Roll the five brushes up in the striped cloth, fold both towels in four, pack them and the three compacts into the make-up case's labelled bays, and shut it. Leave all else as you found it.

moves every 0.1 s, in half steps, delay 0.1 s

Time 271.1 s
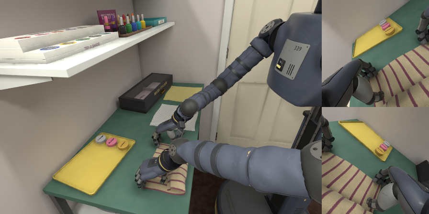C530 R496635400498600493403499524045t515517624i521576625m504579626r487576622l472579609e571594461 L485635354501600507597501476046t515483624i521424625m504421625r487424622l472421609e558553291

R508506497t500504500i500496500r500495500l500496500 L511512497t500496500i500505500m500501500r500505500l500504500
R507504499t500504500i500496500m500500501r500495500l500496500 L511512497t500496500i500505500r500505500l500505500
R507504499t500504500i500496500m500500501r500495500l500496500 L511512497t500496500i500505500m500501500r500505500l500505500
R507506499t500504500i500496500r500495500l500496500 L511512497t500496500i500505500m500501500r500505500l501505500
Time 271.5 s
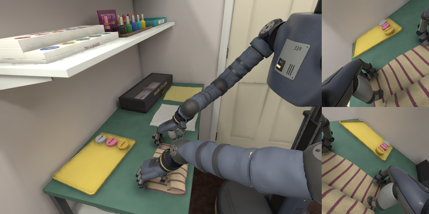C530 R497635399498600493403500524039t515522624i521570625m504583625r487569622l472574610e571595461 L486635354500600507597501476039t515478625i521431625m504419625r487431622l472427609e559553291

R507508499t500504500i500496500m500499500r500495500l500496500 L511512497t500495500i500505500m500501500r500505500l501505500
R507508499t500504500i500496500m500499500r500495500l500495500 L510512496t500495500i500505500m500501500r500505500l500505500
R507506499t500504500i500496500m500499500r500495500l500495500 L510512496t500495500i500505500m500501500r500505500l500505500
R507506499t499504500i500496500m500499500r500495500l500494500 L510510496t500495500i500505500m500501500r500505500l500505500
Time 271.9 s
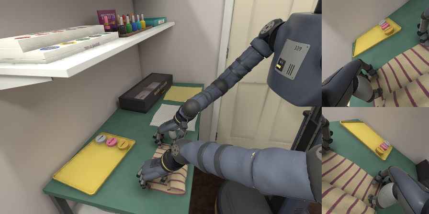C530 R498635399498600493403499524034t516527624i521565625m504586625r487563622l472569610e572595461 L487635354500600507597501476033t515474625i521437625m504415625r487437622l472433609e559553290

R507506499t499504500i500496500m500499500r500495500l500494500 L510510496t500495500i500505500m500501500r500505500l500506500
R507506499t500504500i500496500m500499500r500495500l500494500 L508512497t500495500i500505500m500501500r500505500l500506500
R507506499t500504500i500496500m500499500r500495500l500494500 L508512497t500495500i500505500m500501500r500505500l500506500
R507506499t500504500i500496500m500499500r500495500l500494500 L510510496t500494500i500505500m501500500r500505500l500506500
